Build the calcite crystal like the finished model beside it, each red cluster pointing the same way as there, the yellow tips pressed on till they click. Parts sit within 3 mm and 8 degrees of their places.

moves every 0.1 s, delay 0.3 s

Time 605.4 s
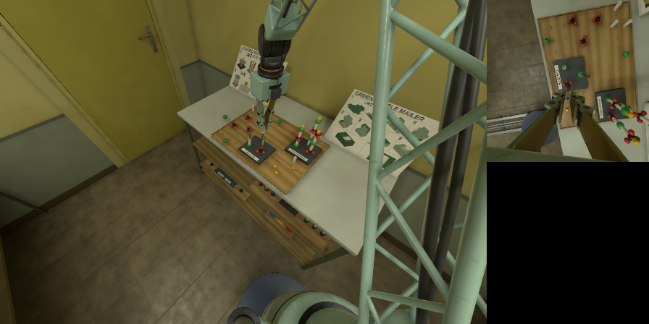C553 R521636402500600500589500546013e534470318

R500543500
R499541500
R500534500
R500526499
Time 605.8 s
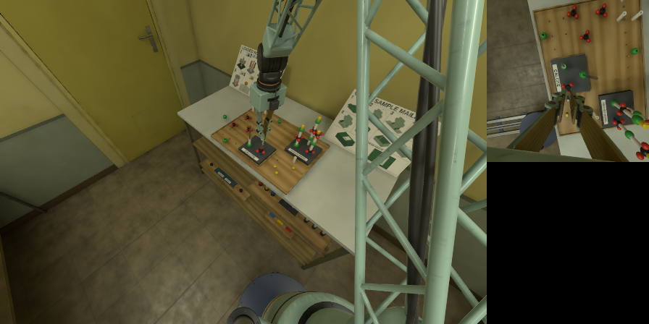C553 R522650403500600499589500546013e533477326

R500516500
R500508500501500500513
hold
hold
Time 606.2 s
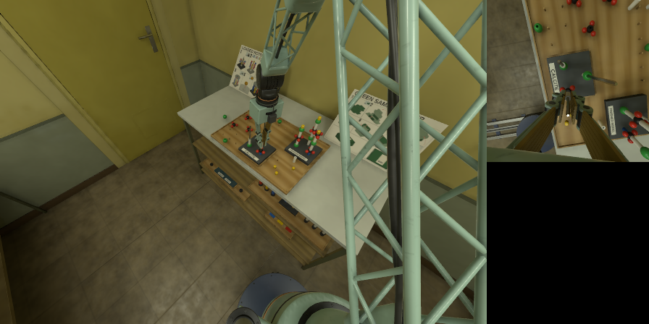C553 R522664402500600499589500546013e532485334

R500500500
hold
hold
R500489500
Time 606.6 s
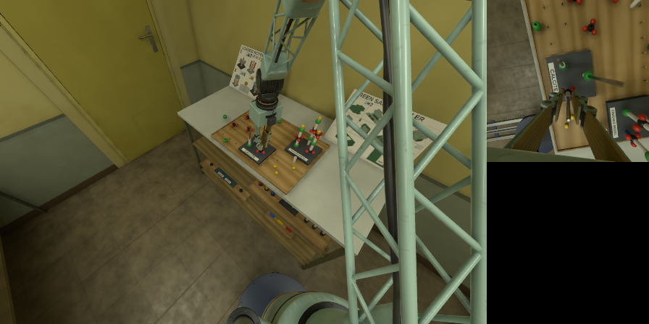C553 R522667402500600500589500546026e532486335

R500475500
R500458500
R500449500
R500444501
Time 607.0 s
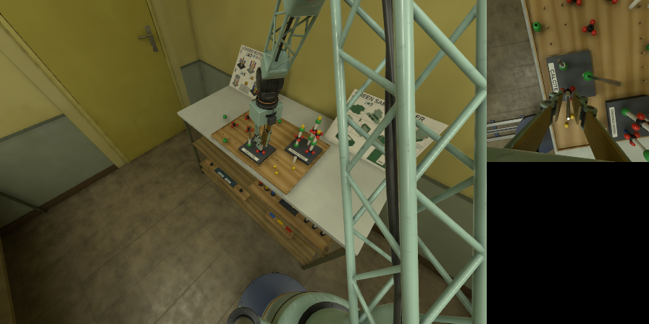C553 R522664402500600500589500546026e532485334

R500443504
R500450519
R501460534
R501477549
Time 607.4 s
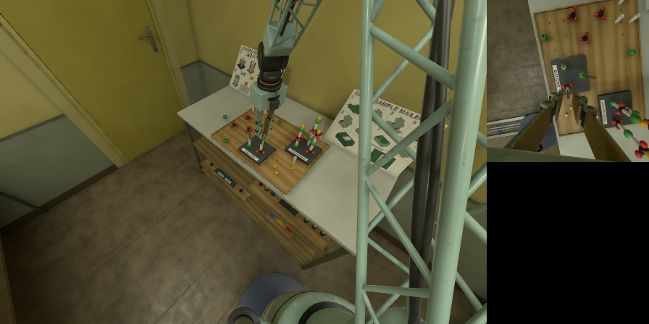C553 R521643403500600501589499546026e534474323

R502491556
R502500560
R502504560
R502506560
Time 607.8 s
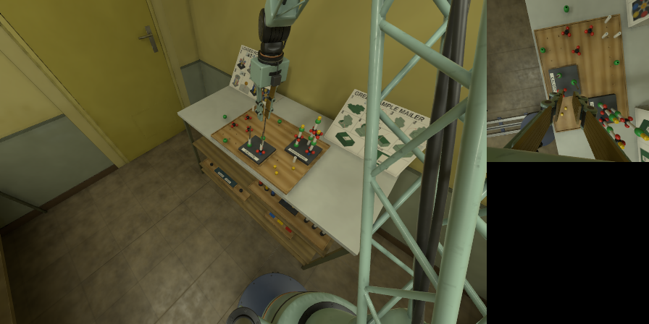C553 R522628417500600500589500546026e535473322

R502509560
R502513560
R501515559
R501520557
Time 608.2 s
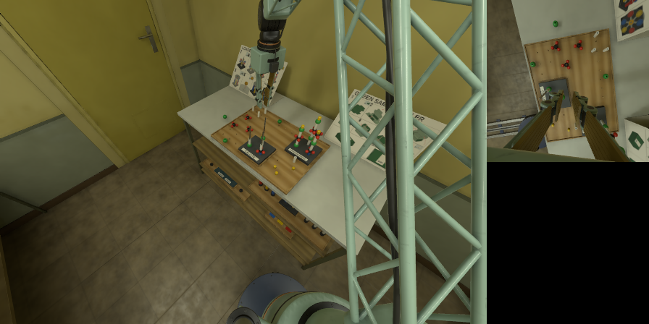C553 R523629441500600498589501546026e535487337

R502524556
R502530552
R502535549
R502541543
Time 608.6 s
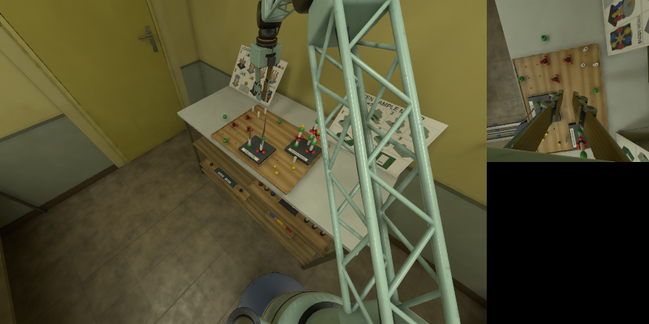C553 R523635464500600497589501546026e535508354

R502547538
R501553529
R500554521
R500548513
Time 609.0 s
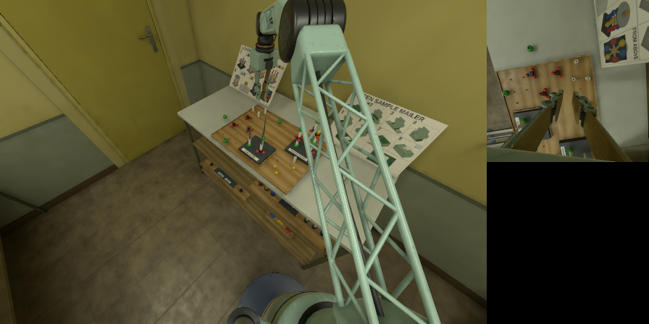C553 R524649482500600498589501546026e535535368

R500538507
R500526503
R500516501
hold
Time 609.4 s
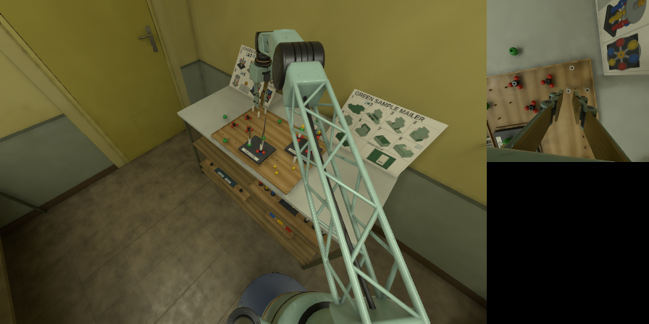C553 R524668490500600498589501546026e535558376

R500503500
hold
hold
hold
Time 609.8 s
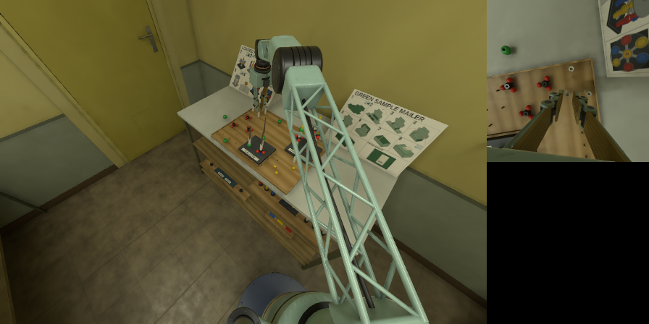C553 R524674490500600500589500546026e535561376

hold
R500507500
R500515500
R500519500
R500516500
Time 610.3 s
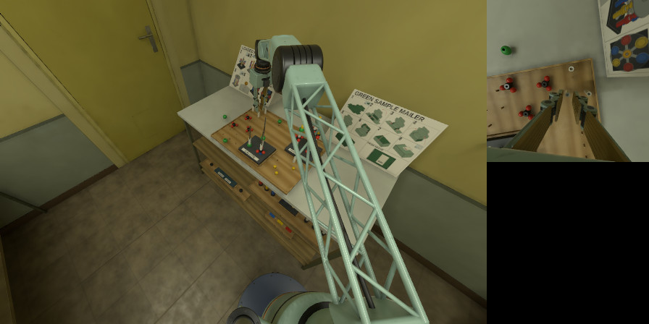C553 R524674490500600500589500546026e535560376

R500510501
R500506501
R500503500
hold
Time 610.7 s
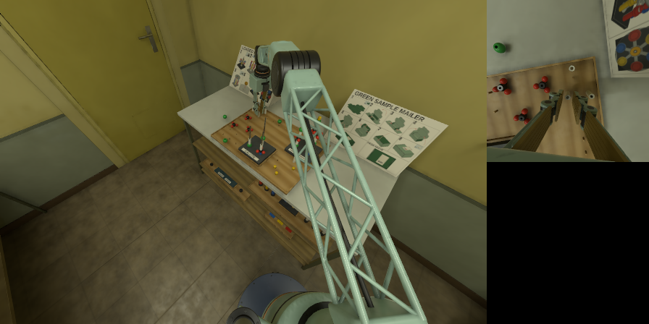C553 R524681490500600500589500546026e535564377

R500500500500500500484
hold
hold
hold
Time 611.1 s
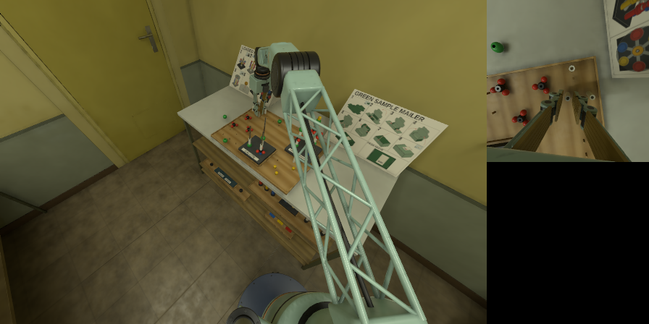C553 R524682490500600500589500546026e535565377

hold
hold
R500494500500500500496
R500484500
R500468499
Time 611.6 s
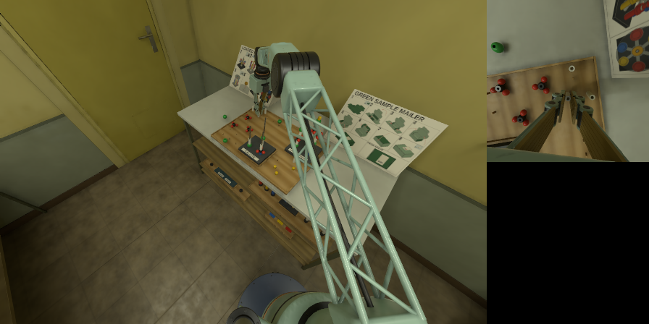C553 R524682490500600500589500546013e535565377

R500454497
R500445493
R500443489
R500445484
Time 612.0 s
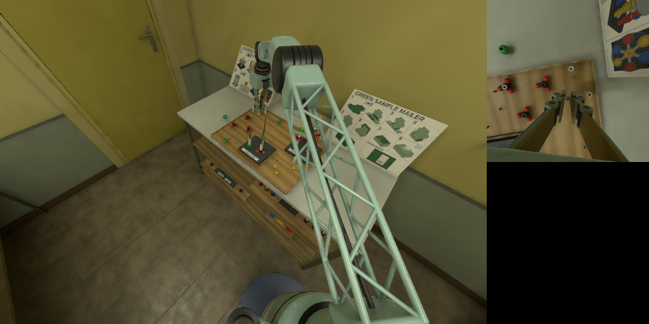C553 R524674490500600501589500546013e535561376

R501446479
R501449472
R501453465
R501460458
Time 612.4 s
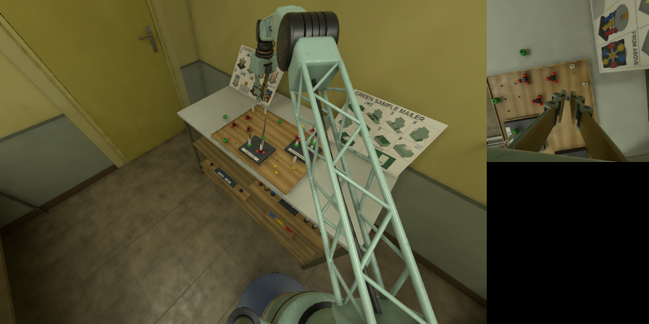C553 R524651485500600501589499546013e535542371

R501466453
R501472449
R501478446
R502485444
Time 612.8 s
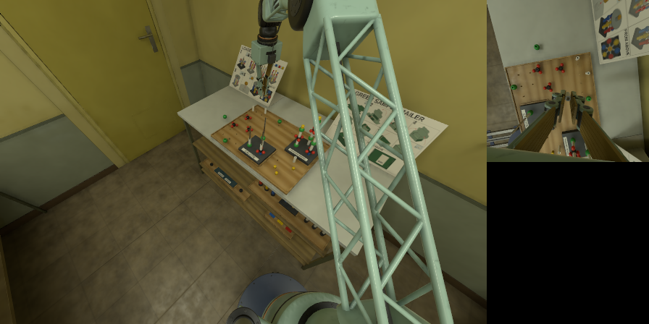C553 R525633470500600502589499546013e536516359

R502490443
R502494443
R501497445
R501501451
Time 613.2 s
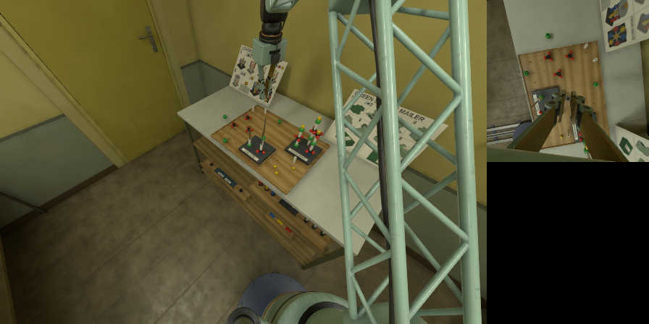C553 R525625448500600502589499546013e536492342

R501504460
R501506472
R500507486
R500506496
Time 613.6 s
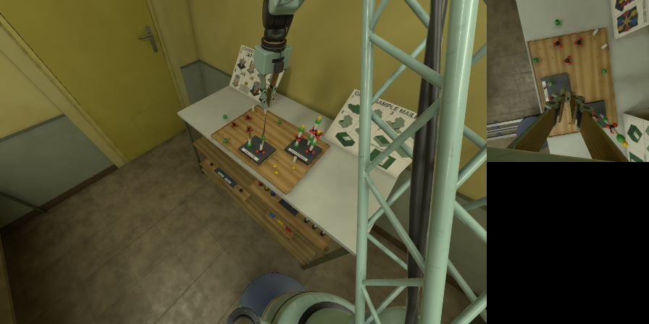C553 R525624427500600502589499546013e537477327

R500504500
hold
hold
hold
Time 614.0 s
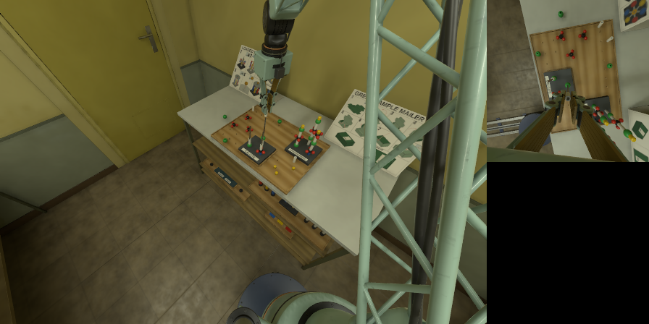C553 R525626421500600500589500546013e537475325

R500505500
R500509501
R500512501
R501512500
R501520500
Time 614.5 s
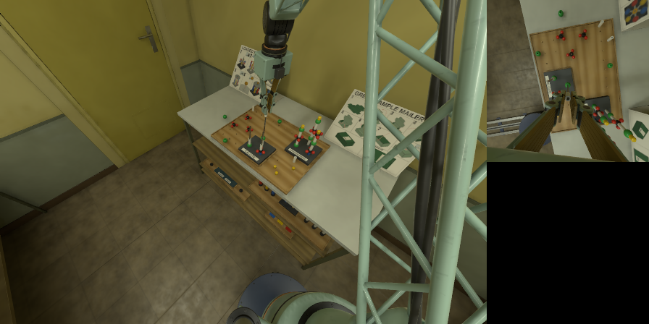C553 R525627422500600500589500546013e537475325

R500529500
R500539500
R500542500
R500543500
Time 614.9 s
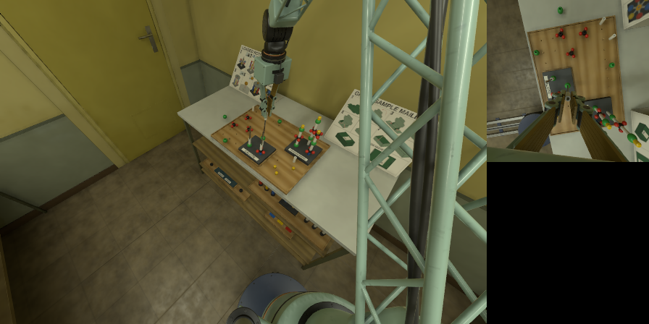C553 R526632422500600500589500546013e537478328

R500540500
R500533499
R500525500
R500516500
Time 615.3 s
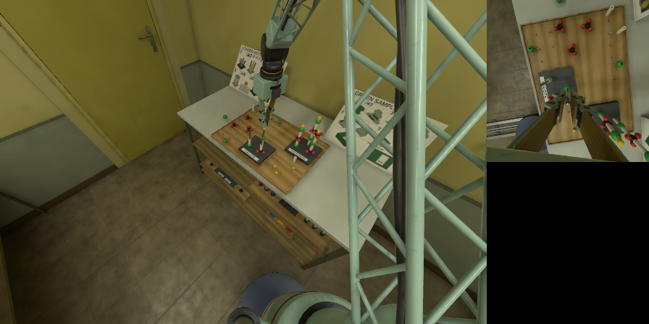C553 R526649422500600499589500546013e536485335

R500508500501500500512
R500502500
R500500500
hold
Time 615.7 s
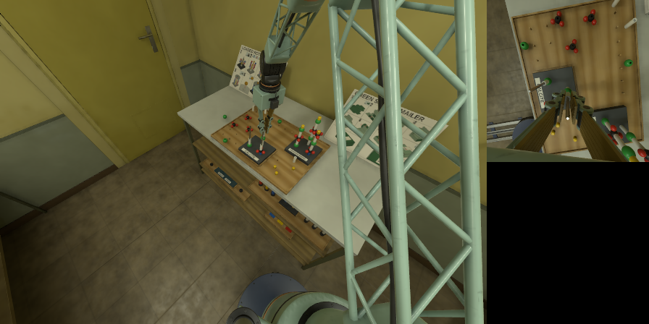C553 R526660422500600500589500546013e535491340

hold
hold
R499490501
R497480504500499500534
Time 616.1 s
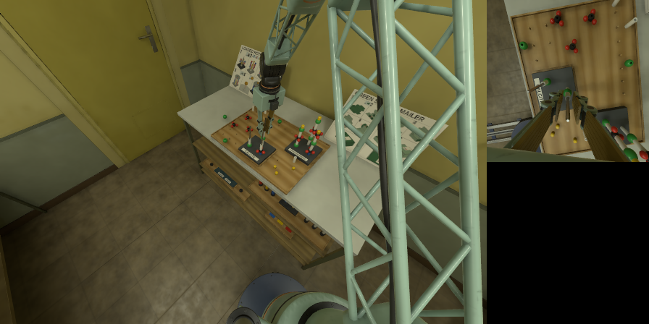C553 R526661422500600500589500546026e535491341

R489477518500496500500
R481485533499493500500
R474498544499490500500
R472505546500489500500
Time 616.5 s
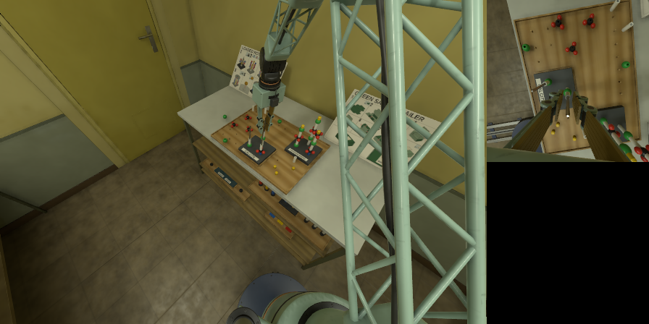C553 R525656423500600501588499547031e535489339

R472513547501488500500
R473521545501488501500
R478530538501488501500
R484537529502490501500
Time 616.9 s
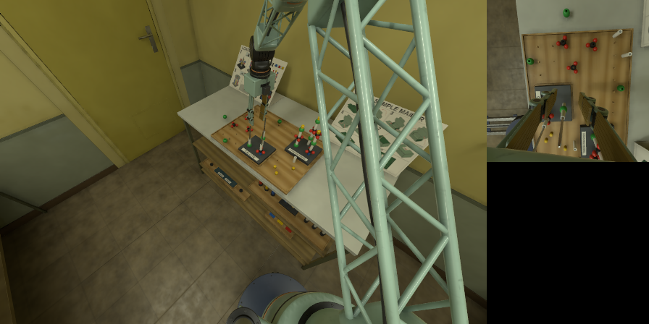C553 R515654440501600499581500559060e530498345

R490537517503494501500
R495531508503497501500
R498521503
R499513501
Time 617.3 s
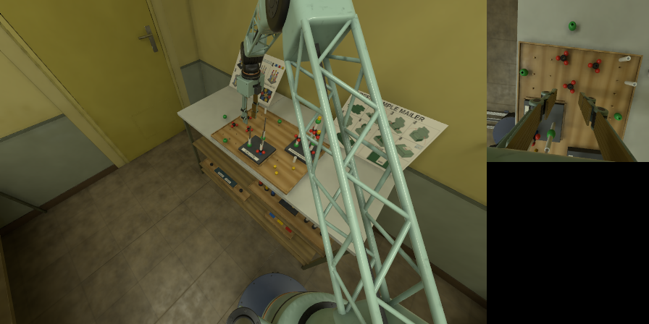C553 R507666454501600498571501570060e525516357

R500506500
hold
hold
hold
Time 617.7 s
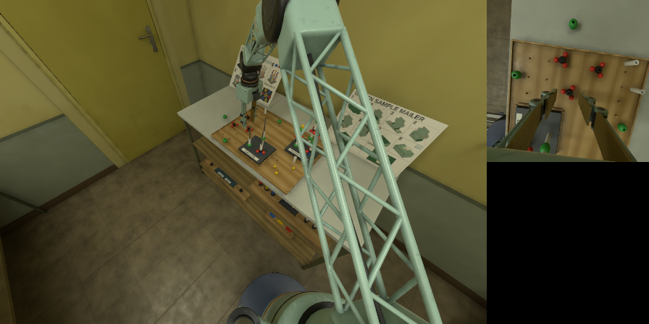C553 R506674455500600500570500571060e523522360

R500510499
R500521499
R500529500
R500526500
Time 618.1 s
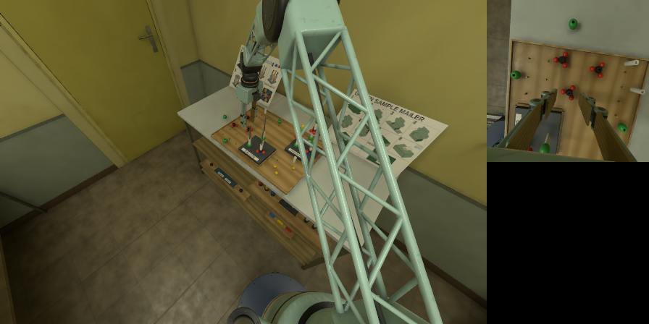C553 R506674455500600500570500571060e524522360

R500517500
R500511500
hold
hold
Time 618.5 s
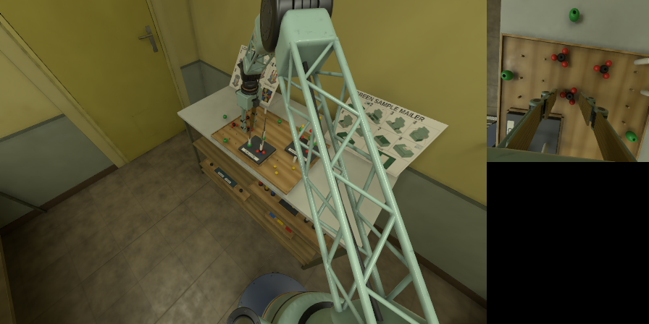C553 R506684455500600500570500571060e523527363

hold
R500500500500500500483
hold
hold
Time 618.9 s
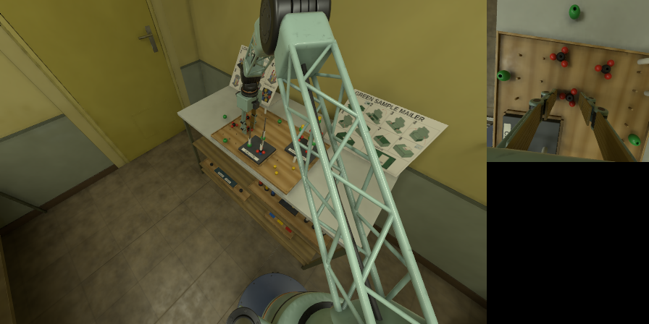C553 R506686455500600500570500571060e523529364

hold
R500498500
R500490500
R500479499
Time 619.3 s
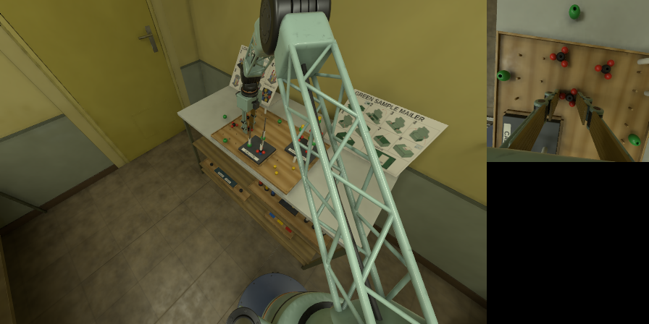C553 R506686455500600500570500571045e523529364

R500465499
R500456497500498500500
R500449495499494500500
R500448491499489500500
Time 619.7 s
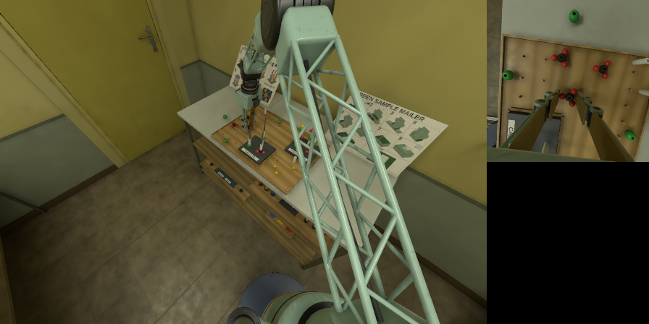C553 R506681455500600500570500571045e523526362

R500449487499487499500
R500451481499485499500
R500454474499485500500
R501461466498485500500
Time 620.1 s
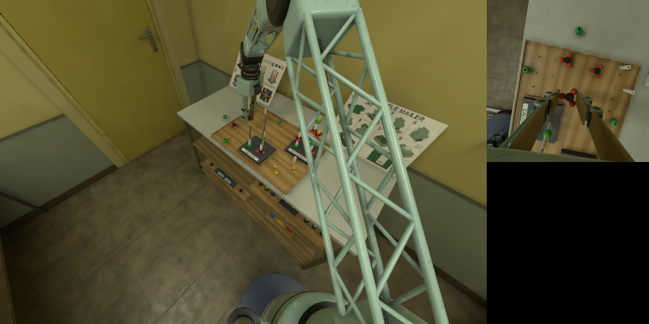C553 R506660452500600501562500578045e524513355

R501469459498485500500
R500477454498485500500
R500486453498487499500
R501493454498489499500
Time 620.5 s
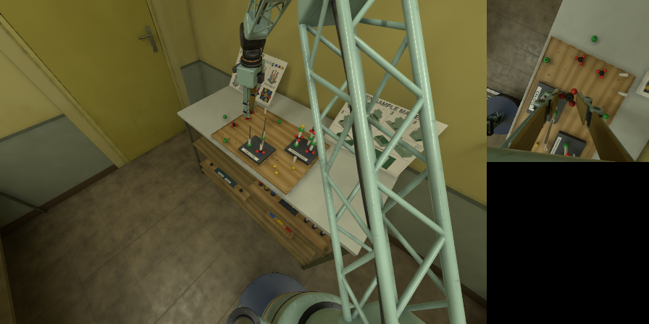C553 R506643441500600501544499590045e525497344

R501501462498492500500
R501505471498495500500
R500507484
R499507494
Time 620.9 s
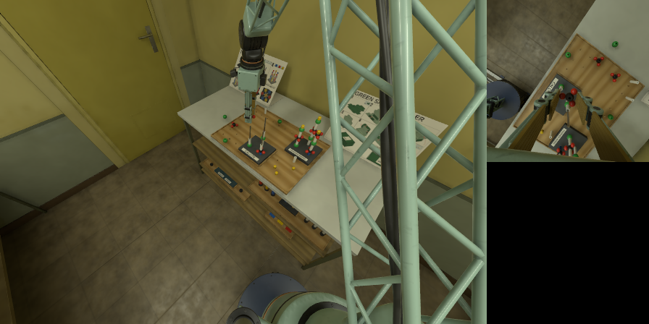C553 R506638422500600502528498596045e526482330

hold
R500502501
hold
hold
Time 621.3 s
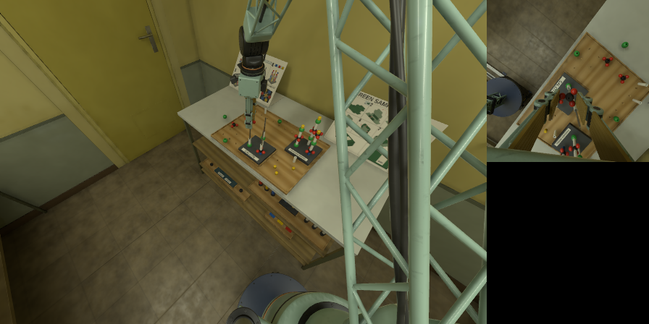C553 R506640416500600501525499597045e526479327

R500505500
R501509500
R501513500
R500513500
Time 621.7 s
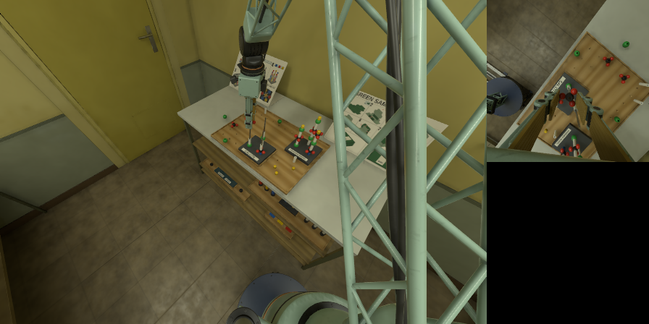C553 R506640416500600500525500597045e526480328

R500520500
R500528500
R500534500
R500534500
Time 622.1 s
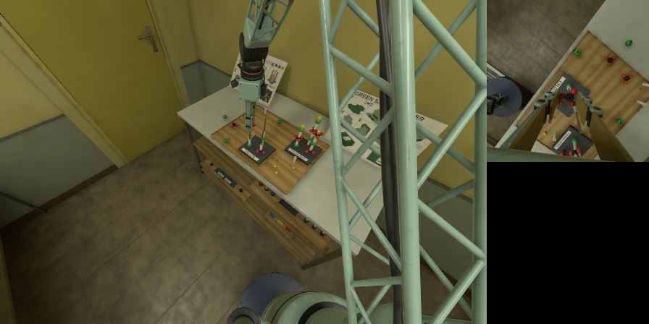C553 R506645416500600500525500597045e525482330

R500532500
R500526500
R500517500
R500509500500500500514
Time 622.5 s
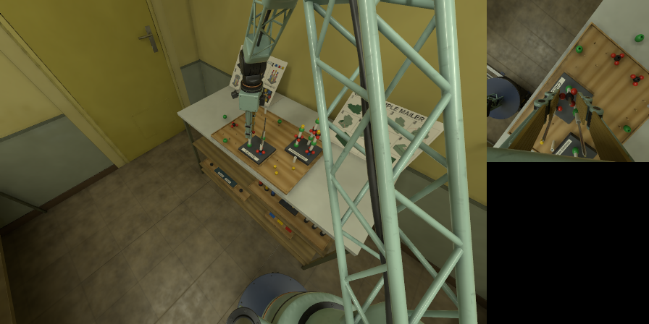C553 R506659416500600499525501597045e524488336

hold
R500501500
hold
hold
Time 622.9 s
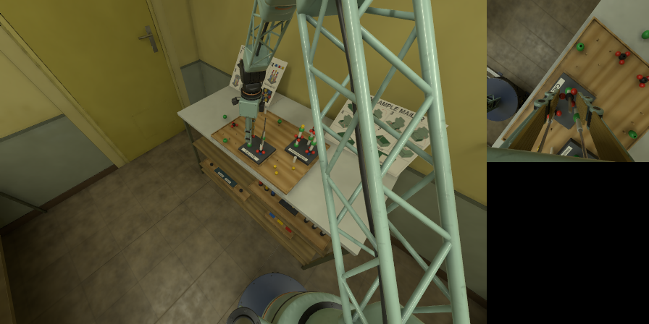C553 R506665416500600500525500597050e523492340

hold
R500489500
R500476500
R500458500
R501449500
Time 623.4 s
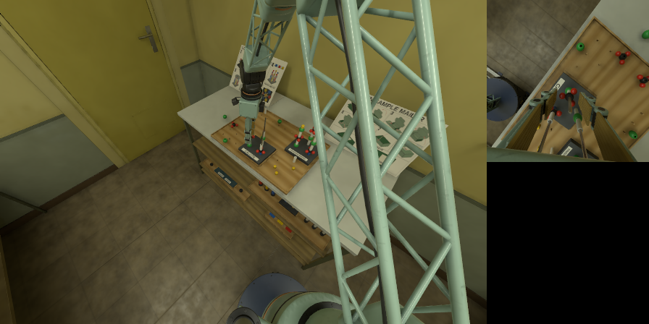C553 R506665416500600500525500597060e523493340

R505444498500502500500
R511445495500504500467
R525454491499507500500
R538467486499509500500
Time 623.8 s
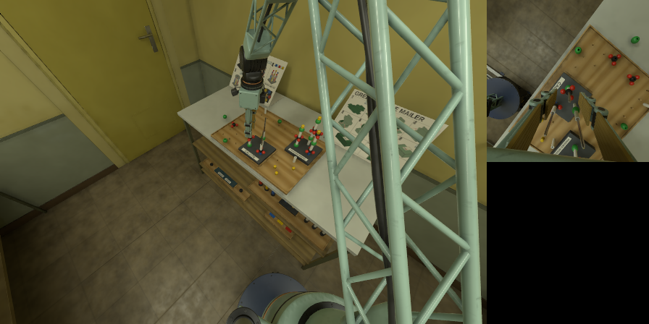C553 R506651416500600500525500597060e525484333

R549484482498511500500
R553496480499511500500
R555506480499511500500
R555510480499511499500
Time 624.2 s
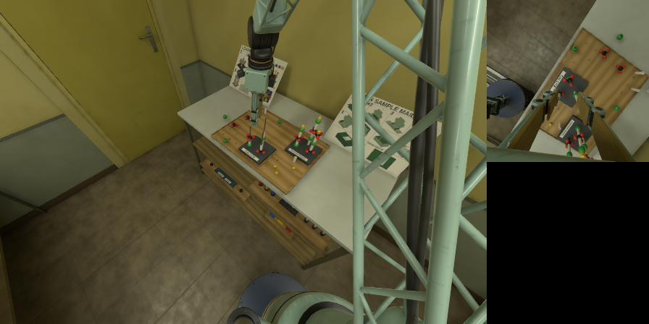C553 R515632413500600501533499594045e532473321

R554515480499511499500
R551521481499511498500
R548528482499511498500
R543534483499511498500
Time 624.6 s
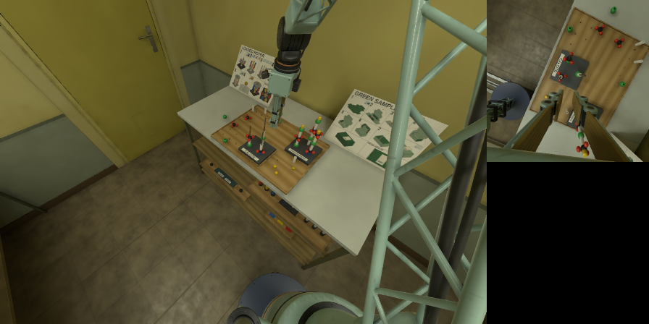C553 R540633404499600501549500587027e546468317

R537542486499511499500
R531548489499510499500
R522551492499508498500
R514550494500505498500
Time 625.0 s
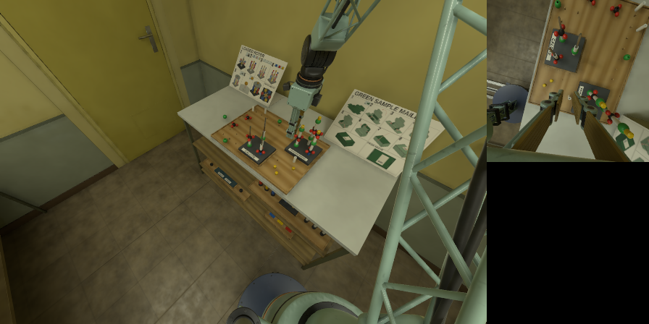C553 R557643397499600501561500579027e554470319

R507544496
R503535498501501499500
R501523500
R500512500
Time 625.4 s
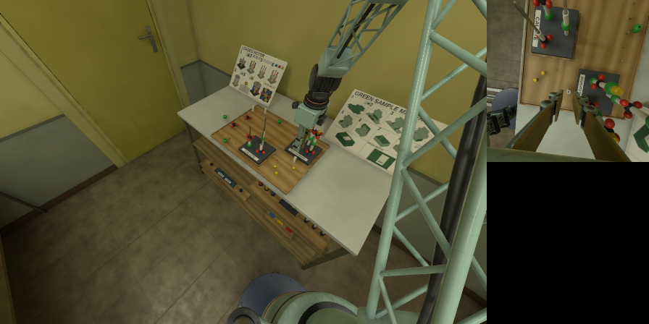C553 R567663393499600499570501572027e561479330

R500505500
hold
hold
hold
